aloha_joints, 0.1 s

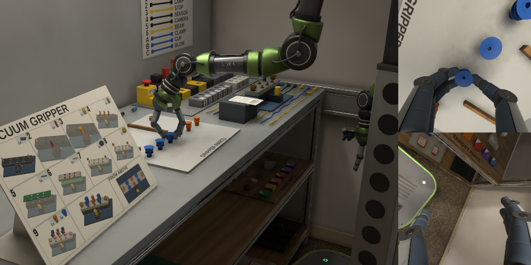R joints 14 -34 74 14 -48 16, 147 -235 720, 44 -24 -87, 64 -60 49, 126, tips 0 -75 146, 12 74 147, -12 74 147. L joints 30 1 84 -15 -52 -155, 451 458 900, -4 -5 -100, 64 76 -6, 19, tips 0 19 145, 12 -18 147, -12 -16 146. Torso joints 823. Base. Camera -614 1408 1440, 66 -67 -35, -71 -70 1
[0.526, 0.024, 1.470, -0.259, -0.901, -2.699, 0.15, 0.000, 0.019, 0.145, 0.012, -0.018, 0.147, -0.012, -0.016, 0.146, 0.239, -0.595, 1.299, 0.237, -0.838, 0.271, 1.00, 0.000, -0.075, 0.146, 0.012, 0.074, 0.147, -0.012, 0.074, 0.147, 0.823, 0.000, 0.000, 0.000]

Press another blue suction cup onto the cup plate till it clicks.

[0.525, 0.022, 1.482, -0.257, -0.910, -2.702, 0.03, 0.000, 0.014, 0.144, 0.012, -0.014, 0.146, -0.012, -0.012, 0.146, 0.240, -0.595, 1.299, 0.237, -0.839, 0.270, 1.00, 0.000, -0.075, 0.146, 0.012, 0.074, 0.147, -0.012, 0.074, 0.147, 0.823, 0.000, 0.000, 0.000]
